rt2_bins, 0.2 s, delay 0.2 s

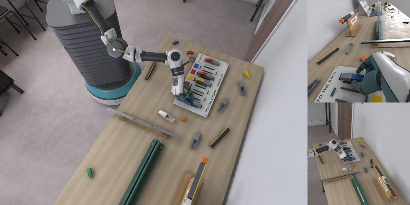R 463 -751 36, 52 -50 -70, -69 -73 1, 11, tips 16 29 124, 16 65 126, 7 44 64, -10 42 57, -22 41 52. Base. Camera 225 -1119 825, 6 45 -89, 98 -21 -4

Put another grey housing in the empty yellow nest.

0 129 130 142 129 130 135 225 128 128 128 128 128 128 128 127 130 128 128 128 128 128 128 128 128 128
